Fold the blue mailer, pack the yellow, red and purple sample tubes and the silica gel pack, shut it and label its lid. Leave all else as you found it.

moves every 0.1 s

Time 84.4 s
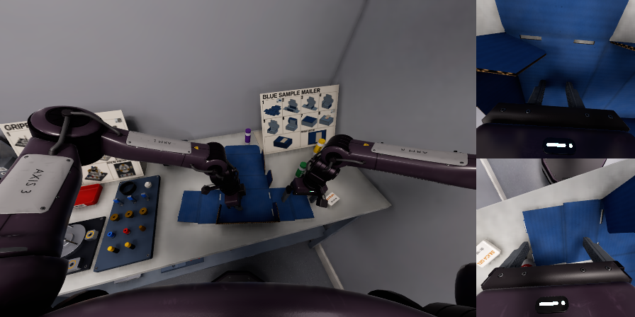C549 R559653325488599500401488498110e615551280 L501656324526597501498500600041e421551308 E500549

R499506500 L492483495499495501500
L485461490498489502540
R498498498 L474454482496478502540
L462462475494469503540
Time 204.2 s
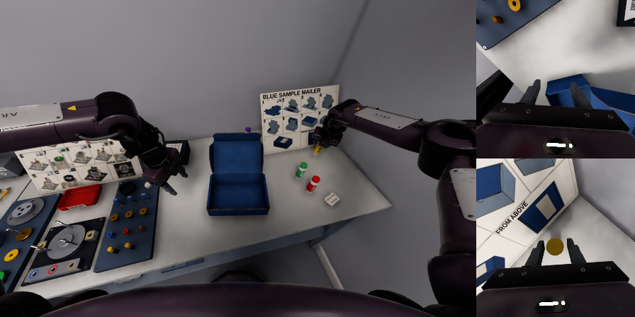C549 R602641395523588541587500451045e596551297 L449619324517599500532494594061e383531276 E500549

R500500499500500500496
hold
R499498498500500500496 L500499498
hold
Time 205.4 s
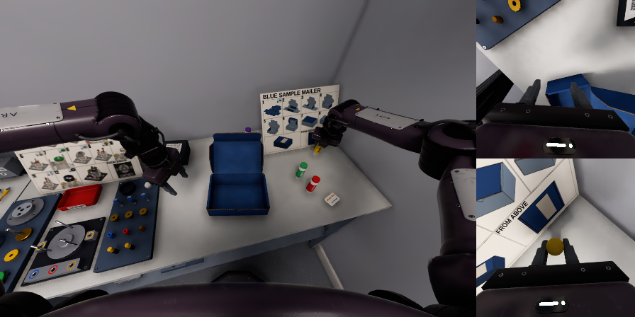C549 R602641395522588541587501451029e597551297 L449619324517599500532494594061e383531276 E500549

R498480497
R493464494499499501500
R477463484498496503500
R461471474497494505500
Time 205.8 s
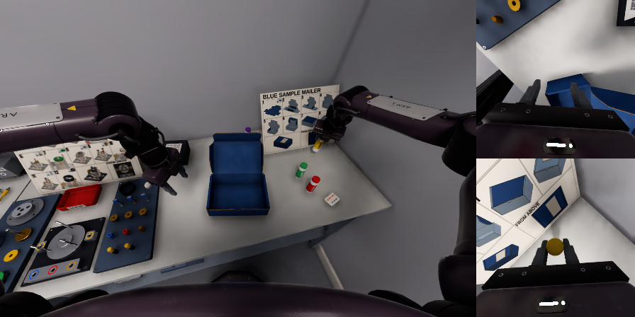C549 R595628390518590541589502455029e601545293 L449619324517599500532494594061e383531276 E500549

R454477469496493507500
R452480469496492507500e507486491
R451482468495492507500e503488495
R450484468494492506500
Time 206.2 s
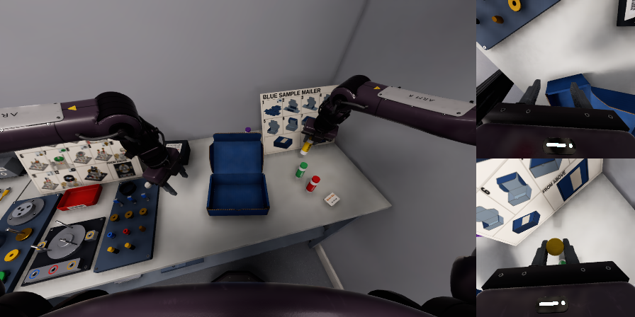C549 R574620377505593536593509465029e606539288 L449620324517599500532494594061e383531276 E500549

R450486467493492506500
R451487466493492505500
R451488465493491504500
R451490465492491504500
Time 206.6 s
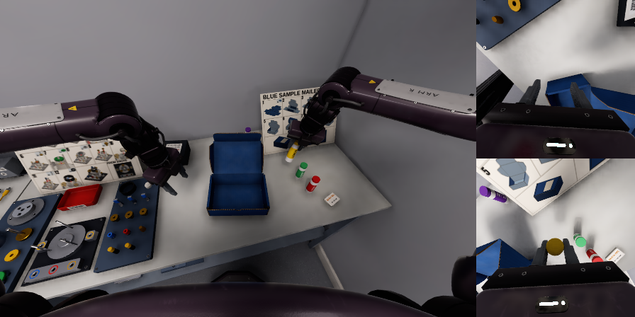C549 R553614363494596527596512477029e605536288 L449620324517599500532494594061e383531276 E500549

R450492465491492503500e483492512
R449495465490492502500e477484513
R450499464490491501500e473485515
R451501464489491500500e468486517
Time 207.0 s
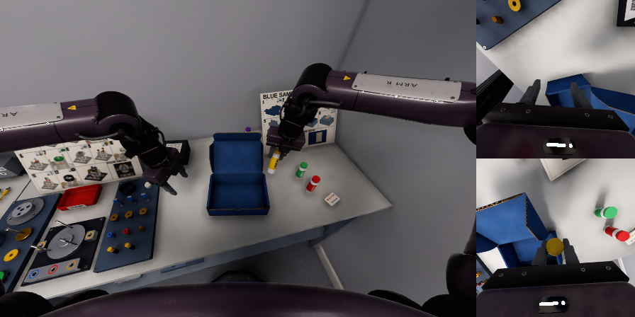C549 R531613347490599511598512487029e597531293 L449619324517599500532494594061e383531276 E500549

R452505464488491498500e460487519
R453510465488492496500e453493521
R455517468487492494500e444494520
R460519474488493493500e442500518
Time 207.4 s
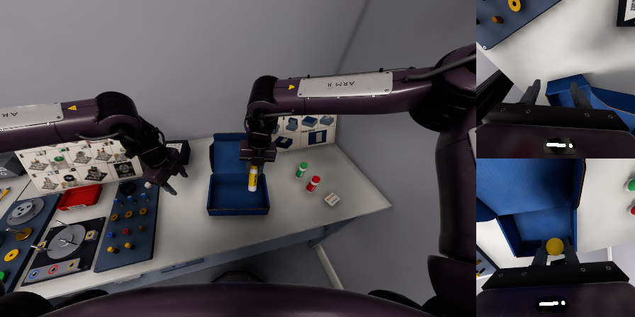C549 R510619333497600491600503498029e577526301 L449619324517599500532494594061e384531276 E500549

R475512484493495496500e462504511
R491505492497498499500
hold
hold
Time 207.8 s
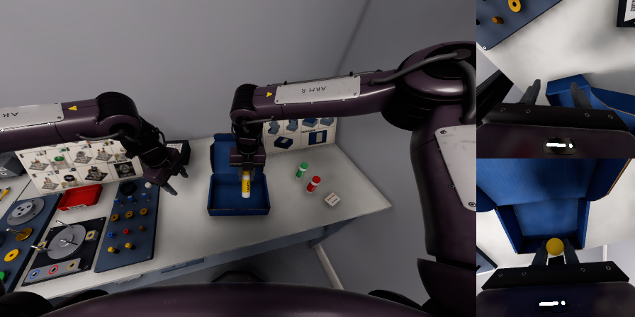C549 R506622330500599486600500501029e568527304 L450620324517598500532494594061e384531276 E500549

R501499499
hold
hold
hold
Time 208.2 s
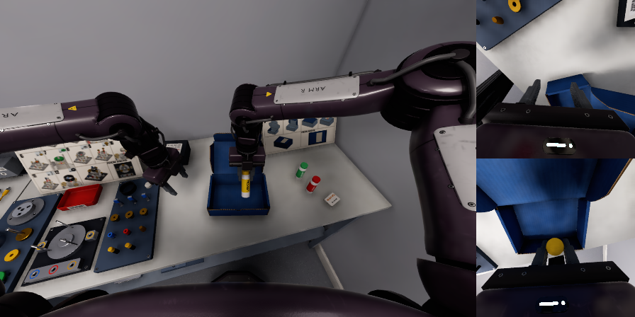C549 R506621330500599486600500501029e567527304 L449620324517598500532494594061e384531276 E500549

R502516496
R503533493500499500500
R502540493
R501537494
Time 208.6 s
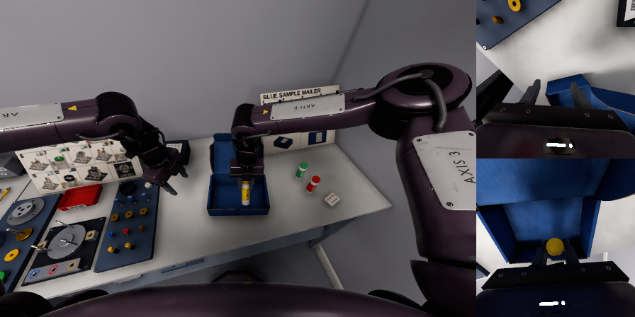C549 R506636328500599486600500502029e566534306 L449620324517598500532494594061e384531276 E500549

R500529498502500500500
R501520504504500500500
R501515510507501500500
R501514515510500501500
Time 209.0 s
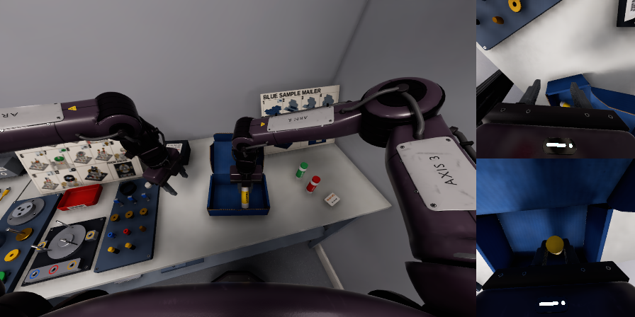C549 R506644332500600493600500502029e565539308 L449620324517598500532494594061e384531276 E500549

R501518515511500501500
R501520514511500500500
R501521511512500500500
R501520507511500500515e497507501
